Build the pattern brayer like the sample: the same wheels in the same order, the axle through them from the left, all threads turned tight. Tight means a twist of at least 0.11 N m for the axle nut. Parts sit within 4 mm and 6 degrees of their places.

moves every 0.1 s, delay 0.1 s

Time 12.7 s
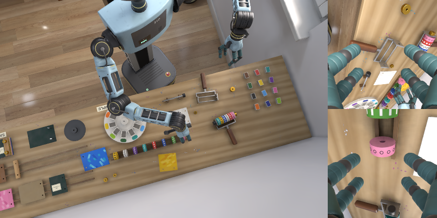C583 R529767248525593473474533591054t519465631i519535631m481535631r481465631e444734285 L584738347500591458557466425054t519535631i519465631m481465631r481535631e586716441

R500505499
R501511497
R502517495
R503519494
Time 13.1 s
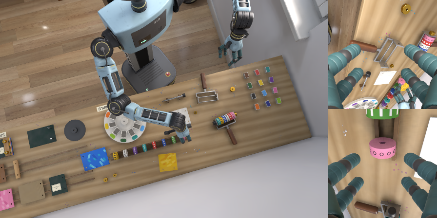C583 R530770247525593473475533591054t519465631i519535631m481535631r481465631e444734285 L584738347500591458557466425054t519535631i519465631m481465631r481535631e586716441

R504521494500501500500
R504521494
R504520495
R503517496
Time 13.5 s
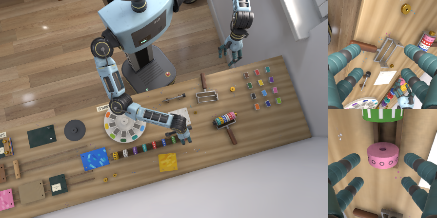C583 R531777245525593474475533591054t519465631i519535631m481535631r481465631e446736286 L584738347500591458557466425054t519535631i519465631m481465631r481535631e586716441

R501511497
hold
hold
hold
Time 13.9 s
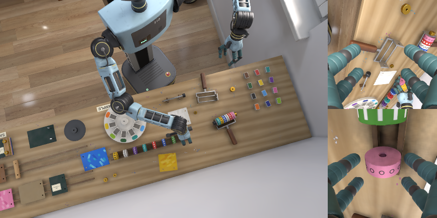C583 R532780244525593473475533591054t519465631i519535631m481535631r481465631e447736287 L584738347500591458557466425054t519535631i519465631m481465631r481535631e586716441

hold
Rt500505500i500495500m500495500r500505500 L493502495
L486505487
Rt500505500i500495500m500495500r500505500 L476510476
Rt500505500i500495500m500495500r500505500 L468513466
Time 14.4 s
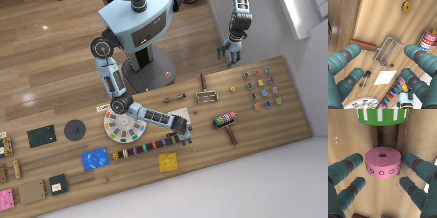C583 R532780244525593473475533591047t519469631i519532631m481532631r481468631e447736287 L582739345500591458557466425054t519535631i519465631m481465631r481535631e586717439

Ri500494499m500494499r500506499 L459517457499499500500
R499499500t500509498i500485497m500486497r500514497 L454519452
R499492501t500514496i500478493m500479493r500521493 L450521449
R499483501i500479494m500482494r500518494 L449521447
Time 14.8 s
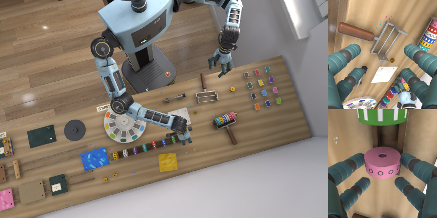C583 R532780244525593473475533591039t519472631i519528631m481522630r481478630e447736287 L570744331500591458558466426054t519535631i519465631m481465631r481535631e587726424

R499470501t500512498i500482496m500491498r500509498 L448521447
R499460501t500508499i500487497m500503502r500497502 L449521448
R499453500t500506499i500490498m500508504r500492504 L452520451
R499452501t500505499i500491498m500510503r500490503 L458518457
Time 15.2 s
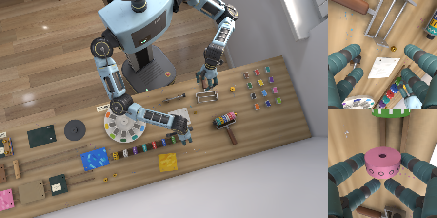C583 R532769244525593473475533591039t519473631i519528631m481513628r481487628e447732285 L553752312500591458558466426054t519535631i519465631m481465631r481535631e581734399

R499458501t500504499i500493499m500508502r500492502 L467514466
R499468501t500503499i500494499m500506501r500493501 L476511476
R500480502t500503500i500495499m500505501r500495501 L485506486
Ri500495499m500504501r500496501
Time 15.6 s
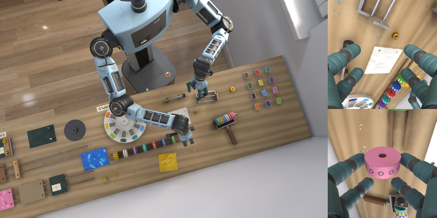C583 R532758244525593473475533591040t519472631i519528631m481521630r481478630e448728283 L544756303500591458558466426054t519535631i519465631m481465631r481535631e576736388

Rt500502500i500496499 L497501498
Rm500502501r500498501
hold
Rm500502500
Ri500497500r500499500
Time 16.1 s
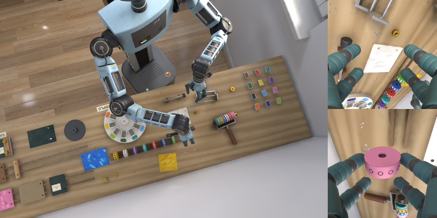C583 R532757244525593473475533591040t519472631i519529631m481524631r481476631e449727283 L543757302500591458558466426054t519535631i519465631m481465631r481535631e576736388

R499499501
L500499502
L501499502
hold
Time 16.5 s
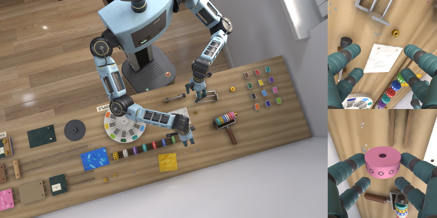C583 R532757244525593473475533591041t519472631i519529631m481525631r481475631e449727283 L543756302500591458558466426054t519535631i519465631m481465631r481535631e576736388

Ri500496499m500499500
hold
Ri500495499r500501500
hold
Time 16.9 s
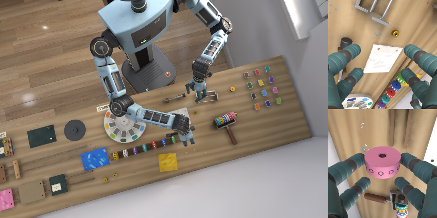C583 R532757244525593473475533591041t519472631i519529631m481525631r481475631e449727283 L543756302500591458558466426054t519535631i519465631m481465631r481535631e576736388

hold
Ri500496500r500499500 B502503497
Rm500501500r500499500 B506511489
B513522477
B521533465
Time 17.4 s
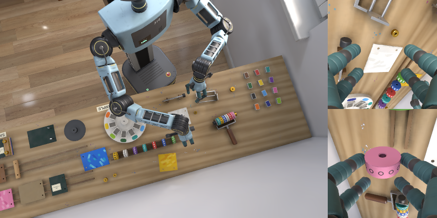C583 R531757244525593473477533592041t519472631i519529632m481525631r481475631e449727284 L543756301500591458557465425054t519535631i519465631m481465631r481535631e578736387

B527542455
B531548448
Ri500497499 L500500501 B534552444
B535553443
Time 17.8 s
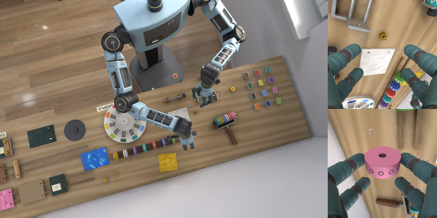C583 R533757237520593470490533594041t519472631i519529632m481525631r481475631e458727289 L553757292493591458546466418054t519535631i519465631m481465631r481535631e601736370

B534551444
B531547448
Ri500495499m500499500r500501500 B526541456
Rt500503500 B520532465
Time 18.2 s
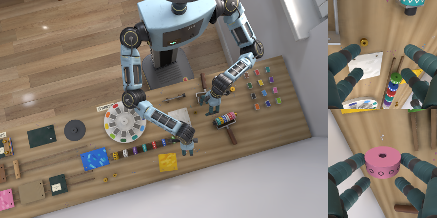C583 R532757230516593467504533594041t519472631i519529631m481525631r481475631e464727292 L560757282487591460533466412054t519535631i519465631m481465631r481535631e617736354

B514522477
B506510489
hold
Rt500502499i500496499
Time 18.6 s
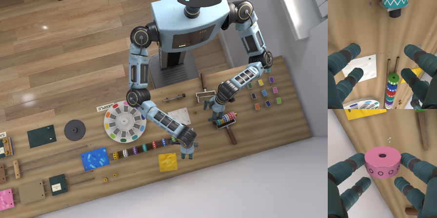C583 R532757226513593466511533594040t519472632i519529631m481525631r481475631e468728294 L564757276484591461527466410054t519535631i519465631m481465631r481535631e625736344

Rr500499500
Rm500501500
Ri500497500
Rt500503500i500495500m500499500r500501500
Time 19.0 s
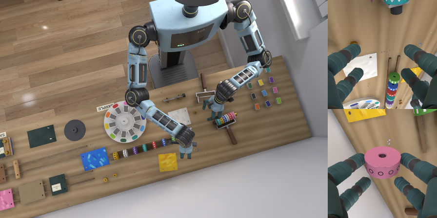C583 R531757227513593466511533594041t519472631i519529631m481525631r481475631e468727294 L563757276484591461527466410054t519535631i519465631m481465631r481535631e625736344

Rt500505499i500493499m500497499r500503499
Rr500504499
Rt500504500i500494499m500498500r500502500
Rt500503500i500495499m500500501r500499500
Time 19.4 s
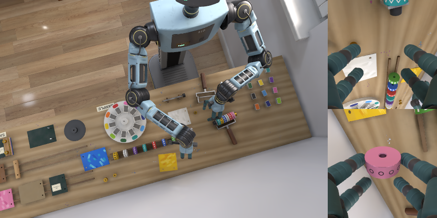C583 R531757227513593466511533594040t519473631i519529631m481523630r481477630e468727294 L563756276484591461526465410054t519535631i519465631m481465631r481535631e625736344

Rt500502500m500501501
Ri500496499m500502500
hold
R501499504r500499500 L503498503
R503500511500499500500m500501500 L510496506
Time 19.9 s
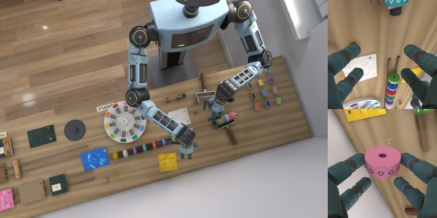C583 R531757227513593466511533594040t519472631i519529631m481524630r481476630e468727294 L563756276484591461526465410054t519535631i519465631m481465631r481535631e625736344

R507500521500498500500 L520493511
R512500533501496500500 L533489517
R516500545501495500500r500499500 L545484522
R520501555502494500500 L555481527
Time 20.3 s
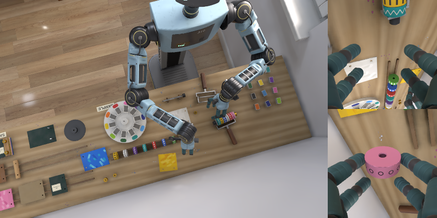C583 R533757233514593466508533594040t519472631i519529631m481525630r481475630e467729294 L570754280484591460527465410054t519535631i519465631m481465631r481535631e629735348

R522502562502493500500i500497499 L561479530
R524502566503493500500 L564478532
R525502568503492500500i500497500 L565477532
R525502568503492500500t500502500e505505502 L566477533
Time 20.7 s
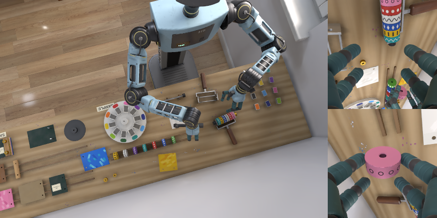C583 R540758252517594469502531595041t519472631i519529631m481525630r481475630e465733297 L589748289484590460527465410054t519535631i519465631m481465631r481535631e641731361

R525502568503492500500e506500499 L564477532
R524503568503492500500e507495497 L559479530
R524504568503492500500e510490494 L550481525
R523506568503493500500e514493496 L539485520
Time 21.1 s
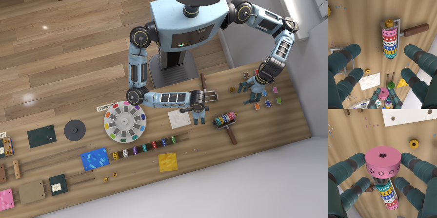C583 R549758273519594472494529595041t519472632i519529632m481525630r481475630e467735297 L609741298484590460527465410054t519535631i519465631m481465631r481535631e651723379

R522509565503494500500e518496497 L526490514
R520513558502495500500e519497498 L514494508
R516516548e517499499 L506497504
R512515536
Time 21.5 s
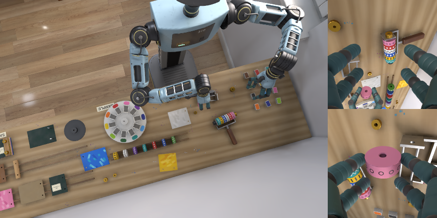C583 R557762295520595475487528595041t519472632i519529632m481525630r481475630e473732296 L618738303484590461527465410054t519535631i519465631m481465631r481535631e654715390

R507512525
R503507514
hold
hold
